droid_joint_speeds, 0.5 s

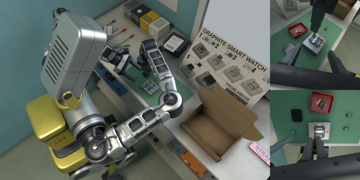R joints 98 4 -93 81 -82 89 -126, 433 50 126, 0 0 -100, 38 -92 0, 8. L joints 96 67 -113 138 -133 30 -140, 386 96 104, 47 -63 -61, -80 -60 0, 70. Torso joints 303. Base. Camera 90 -458 1017, 22 45 -86, 85 -52 -5

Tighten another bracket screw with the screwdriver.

[0.07, 0.02, -0.09, 0.03, 0.08, -0.07, 1.99, 1.00, 0.00, 0.00, 0.00, 0.00, 0.00, 0.00, 0.00, 0.36, 0.000, 0.000, 0.000, 0.000]
